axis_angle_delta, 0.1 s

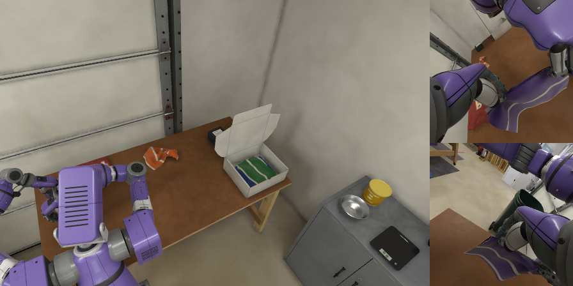R 386 118 254, -1 -1 -100, 0 100 -1, 0, tips 12 46 121, 21 56 124, 3 57 124, -13 53 122. L 531 114 253, 0 0 -100, 1 100 0, 0, tips 16 -45 122, 23 -57 125, 2 -54 124, -13 -50 122. Base. Camera -456 -128 1390, 58 -41 -70, -51 -86 8

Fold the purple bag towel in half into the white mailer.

right position: 0.0 -0.1 0.0; rotation: 0.99 -0.08 -0.12 0.1; thumb: 0.7 2.7 -1.5; index: -0.2 -2.1 -1.0; middle: 0.1 -1.0 -0.5; ring: 0.0 0.0 0.0
left position: 0.0 -0.1 0.0; rotation: 0.85 -0.51 0.13 0.1; thumb: 0.5 -3.0 -1.8; index: -0.4 2.3 -1.1; middle: 0.2 1.0 -0.5; ring: 0.0 0.0 0.0
base: -0.2 -0.8 0.0
